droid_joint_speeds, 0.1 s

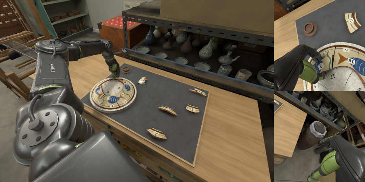R joints 46 94 -5 129 96 -91 39, 333 -352 363, 0 0 -100, 100 0 0, 96, tips 15 -12 123, 21 106 124, 4 106 125, -13 107 122, -28 104 102. L joints 100 77 -120 62 101 -63 18, 410 608 81, -35 -29 -89, -74 -49 46, 34, tips 15 -22 124, 23 -71 125, 6 -71 125, -10 -42 56, -22 -42 51. Torso joints 422. Base. Head 46 46. Camera 77 59 592, 49 50 -72, 71 -70 0

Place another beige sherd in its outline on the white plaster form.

[0.00, 0.00, 0.00, 0.00, 0.00, 0.00, 0.00, 0.00, 0.000, 0.000, 0.000, 0.000, 0.000, 0.000, 0.000, 0.000, 0.000, 0.000, 0.000, 0.000, 0.000, 0.000, 0.000, 0.00, 0.00, 0.00, 0.00, 0.00, 0.00, 0.00, 0.80, -0.003, 0.028, 0.014, 0.003, -0.013, 0.005, 0.001, -0.017, 0.009, 0.000, 0.000, 0.000, 0.000, 0.000, 0.000, 0.000, 0.000, 0.000, 0.00, 0.00, 0.00]
